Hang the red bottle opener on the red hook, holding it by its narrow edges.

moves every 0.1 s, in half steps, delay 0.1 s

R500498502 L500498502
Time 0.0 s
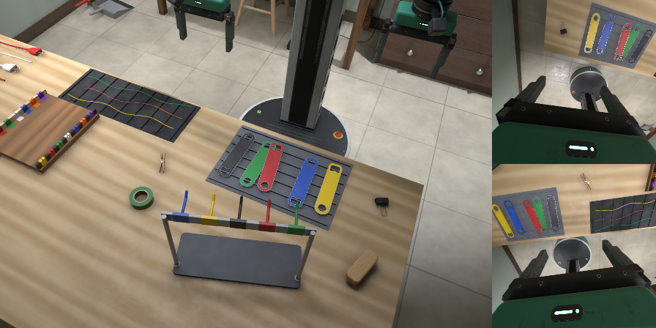C552 R480640452500600500407500537110e420596524 L589632424500600500407500537110e676590456

R500502504 L500502502
R500512504e502516498 L500512504e494514496
R500526504e502530498 L500524504e496528498
R498538502e502542498 L500536502e496542498
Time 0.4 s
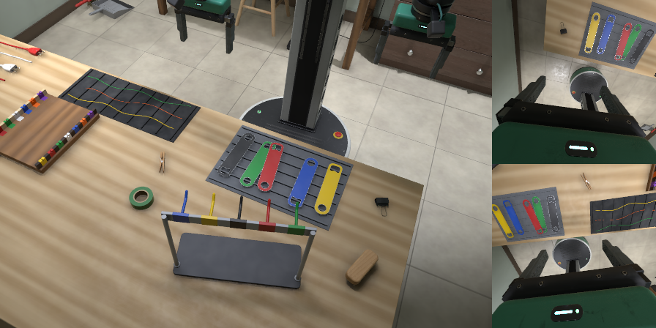C552 R480643453500600500407500537110e420599524 L589635424500600500407500537110e676593456

R498546502e502550498 L498546502e496548496
R500552502e500550498 L498552502e496548496
R500546504e502542498 L500544504e498542498
R500542504e502542498 L502542504e498542498
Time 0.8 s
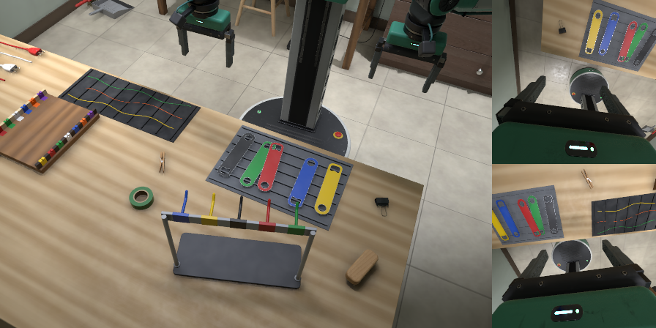C552 R480653452500600500407500537110e420608524 L589646424500600500407500537110e676603456

R500534502e502540498 L500534504e496538498
R500538502e502542496 L500538502e496540498
R500540502e502546498 L500540502e496544498
R500544502e502548498 L500544502e496548496
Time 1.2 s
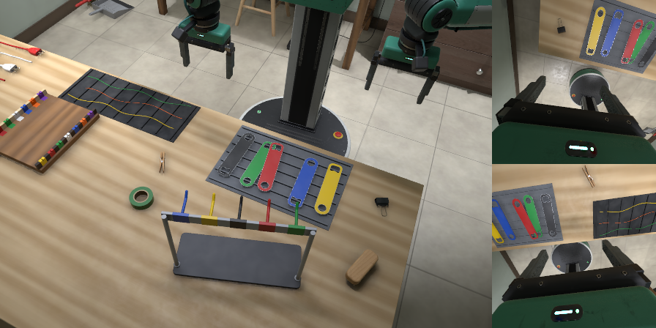C552 R480662453500600500407500537110e420617524 L589655424500600500407500537110e676612456

R500538502e502540498 L500536502e496540496
R500532504e502534498 L500532502e496532498
R500534504e502538498 L500534504e496536498
R500538502e502544498 L500536504e496542498
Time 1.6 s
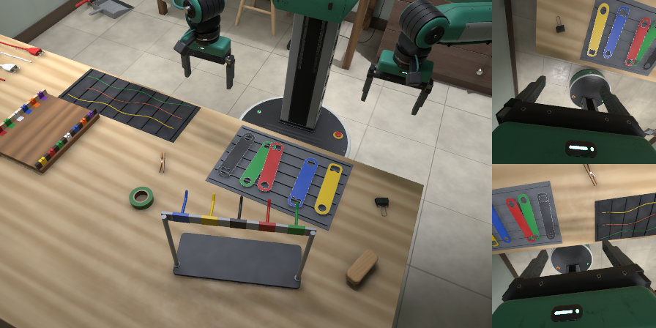C552 R480670453500600500407500537110e420625524 L589663424500600500407500537110e676620456

R500538502e502544498 L498538502e494544496
R500530502e502540498 L498530502e494542496
R498518502e502526498 L500518502e498528498
hold
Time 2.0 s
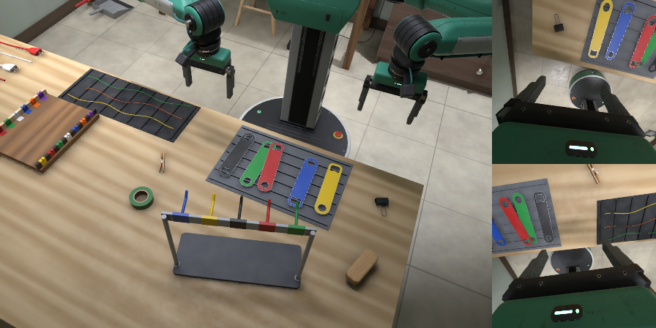C552 R480677452500600500407500537110e421633524 L589669424500600500407500537110e676628456

R500500504
hold
hold
hold
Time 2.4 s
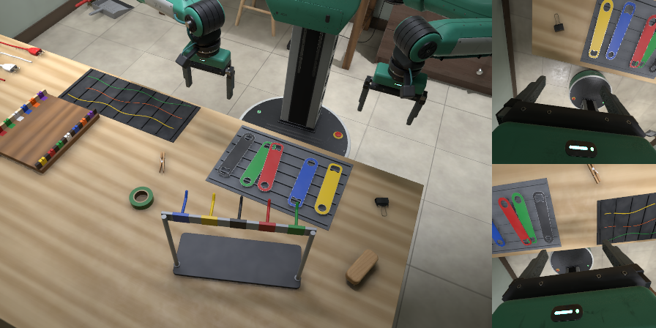C552 R480677453500600500407500537110e421633524 L589669424500600500407500537110e676628456

R512506490
R527514479
R541522466500498502500
R550528456500498502486 L500500502
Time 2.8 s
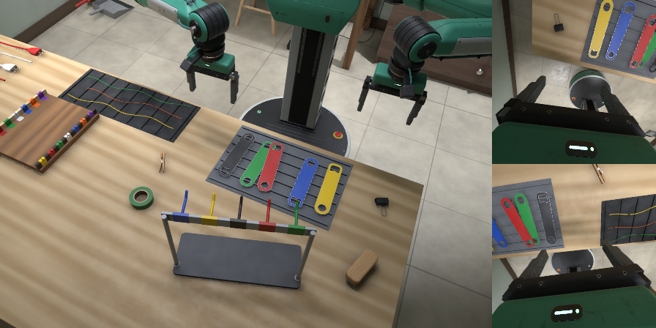C552 R485680448500600500407500536110e425634519 L589669424500600500407500537110e676628456

R558534448500498502500
R562536445500498500475
R562538445498496502500
R560540444498496502483e564514445
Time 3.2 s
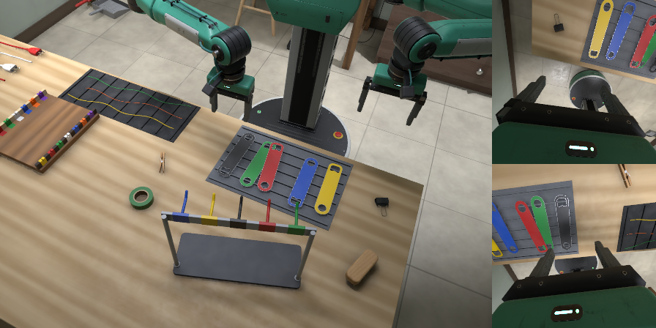C552 R496687438499600501406499535082e434637509 L589670424500600500407500537110e676628456

R562542447500496502500e574514443
R562542447500498502481e578520445
R560546446498496502500e578522451
R556548448498496502500
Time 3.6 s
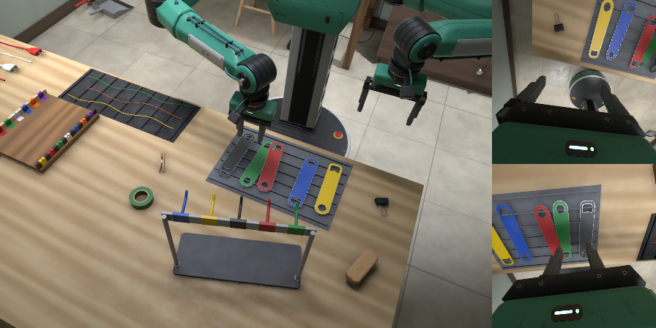C552 R510696426497600502406497533046e449640498 L589670424500600500407500537110e676628456

R550546456500496502500
R539544466500496502500
R527538475498496502500
R517532485498496502500
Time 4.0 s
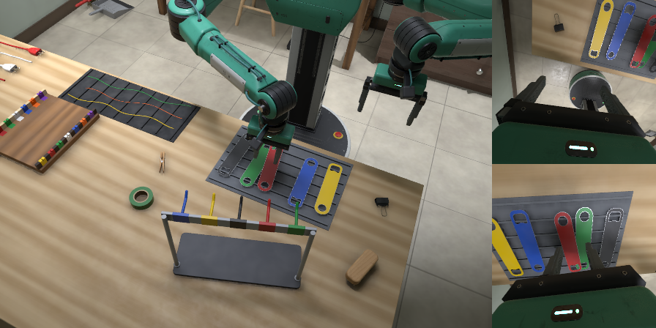C552 R521707416495600502405495529046e466646490 L589670424500600500407500537110e676628456

R508522492
R504514498
hold
hold
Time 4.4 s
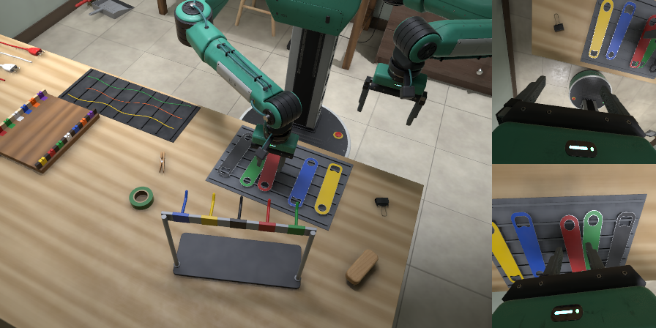C552 R522711415495600501404495528046e468648489 L589670424500600500407500537110e676628456

hold
hold
hold
R498496504
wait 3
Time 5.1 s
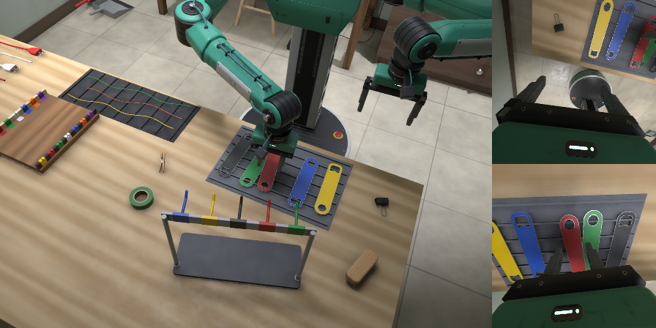C552 R522711415495600501404495528046e468648489 L589670424500600500407500537110e676628456

R500508506500498500500
R500518508
R498524508502498502500
R498522504
R500520502
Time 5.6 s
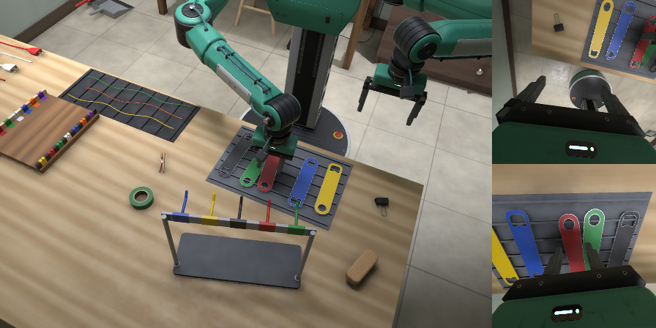C552 R522715416494600502404494527046e469651489 L589670424500600500407500537110e676628456

R500518502
R500512504
R500508504
hold
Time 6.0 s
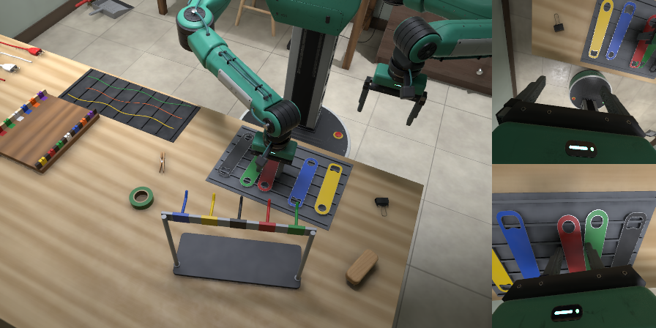C552 R522718416494600502404493527046e469653489 L589670424500600500407500537110e676628456

hold
R500500502500500498479
hold
hold
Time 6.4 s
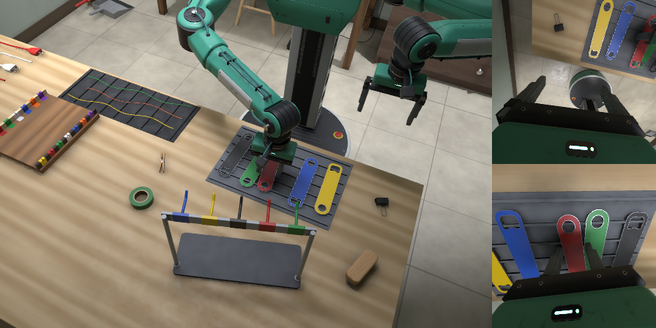C552 R522719416494600502404494527040e469653489 L589670424500600500407500537110e676628456

R500500502498500500500
hold
hold
R498486502e502488498
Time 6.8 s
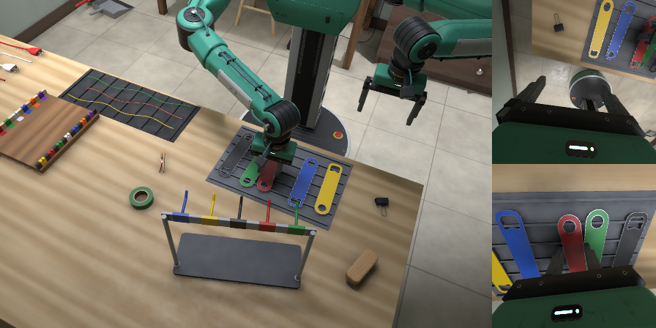C552 R522719416494600502404494527039e469653489 L589670424500600500407500537110e676628456

R498470502
R496446494490498502500
R497432484478496503500
R495422468462496504500
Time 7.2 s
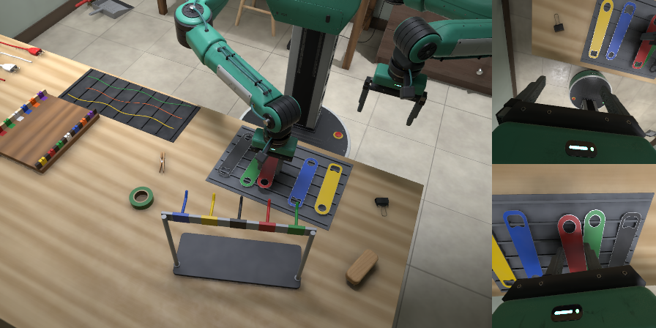C552 R522711414493600497404494526039e466647490 L589670424500600500407500537110e676628456

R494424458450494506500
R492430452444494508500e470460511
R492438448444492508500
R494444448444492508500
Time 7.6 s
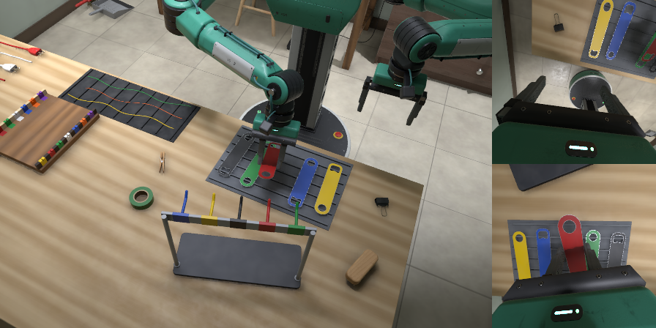C552 R521696405490591461403499524039e459639492 L589670424500600500407500537110e676628456

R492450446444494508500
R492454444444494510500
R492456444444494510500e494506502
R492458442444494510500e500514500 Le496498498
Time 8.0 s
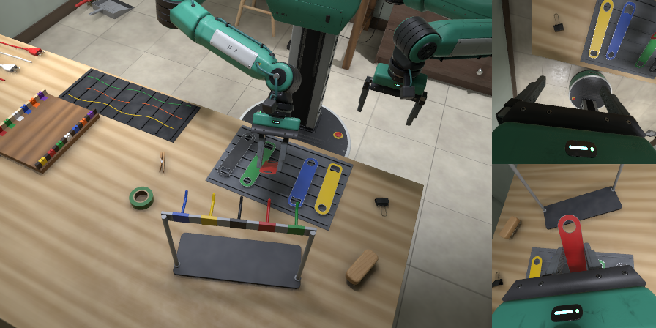C552 R519688394488571431402502519039e456638494 L589670424500600500407500537110e676628456

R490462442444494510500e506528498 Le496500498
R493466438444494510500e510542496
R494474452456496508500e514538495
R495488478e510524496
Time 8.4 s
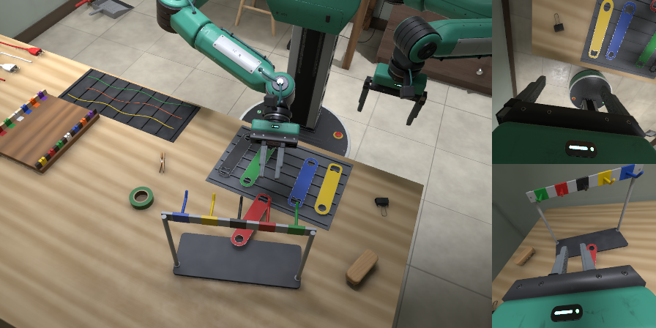C552 R518679381488537408401502514025e457642493 L589670424500600500407500537110e676628456

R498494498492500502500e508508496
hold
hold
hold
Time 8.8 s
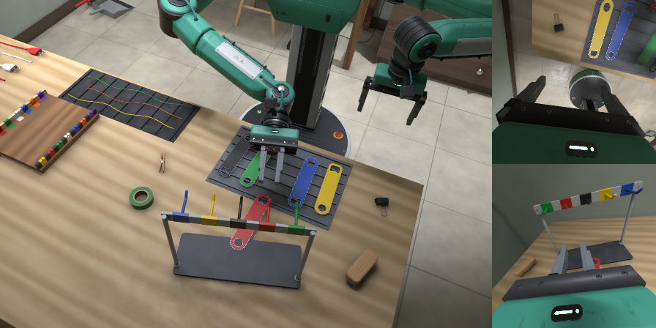C552 R518678378488527404401501513025e458645493 L589670424500600500407500537110e676627456

R494510500508502496500
R488524498516504493507
R482540495526508491500
R478552495534510489516e520498491
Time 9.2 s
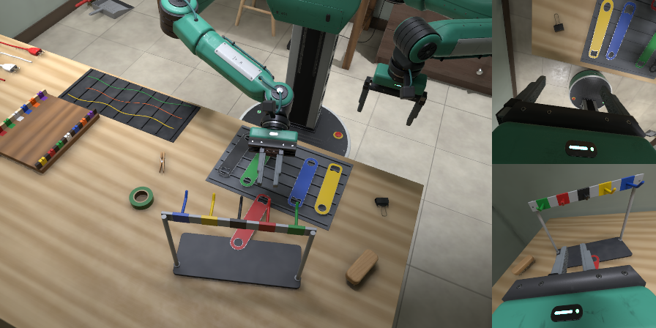C552 R517681377487533406401503515025e458645493 L589670424500600500407500537110e676627456

R478558495539512488500e526498489
R478558497541514486525e533502487
R480558501543514486500
R482554503545514486500
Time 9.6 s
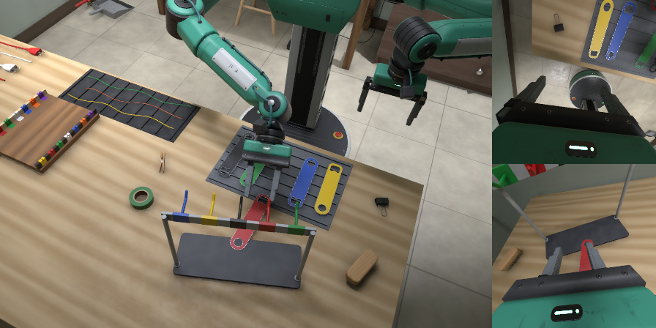C552 R512694375483561423404506526050e465645490 L589670424500600500407500537110e676627456

R486550503543516488500
R490544506542516490500
R494538508538516492500
R496530510532514491503
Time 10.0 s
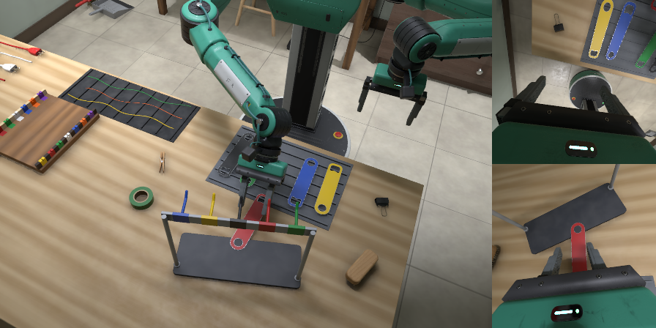C552 R510705375482583448408504538050e478648486 L589670424500600500407500537110e676627456

R496520510526512493500
R496514510520508497500
R498512508510504498500
R500510506
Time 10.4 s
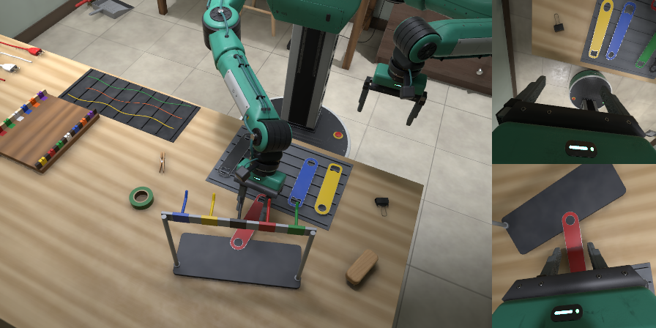C552 R509710376482592465411500545053e490650484 L589670424500600500407500537110e676627456

R496506504
R498500504
hold
hold
